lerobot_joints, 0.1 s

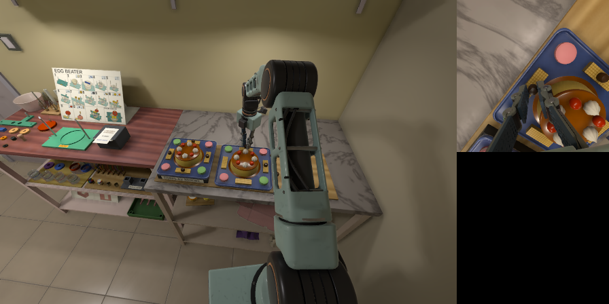R joints 5 53 5 72 -4 55 49, 641 -28 66, -1 0 -100, -76 -65 1, 19. Torso joints 378. Base. Camera 0 127 695, 69 -7 -72, -10 -99 0
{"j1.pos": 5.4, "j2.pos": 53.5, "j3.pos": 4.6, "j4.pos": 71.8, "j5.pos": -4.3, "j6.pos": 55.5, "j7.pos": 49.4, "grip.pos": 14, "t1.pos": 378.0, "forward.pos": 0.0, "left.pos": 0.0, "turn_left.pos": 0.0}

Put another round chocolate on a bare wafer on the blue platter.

{"j1.pos": 5.4, "j2.pos": 54.1, "j3.pos": 4.6, "j4.pos": 71.8, "j5.pos": -4.3, "j6.pos": 54.9, "j7.pos": 49.3, "grip.pos": 13, "t1.pos": 377.9, "forward.pos": 0.1, "left.pos": 0.1, "turn_left.pos": 0.0}
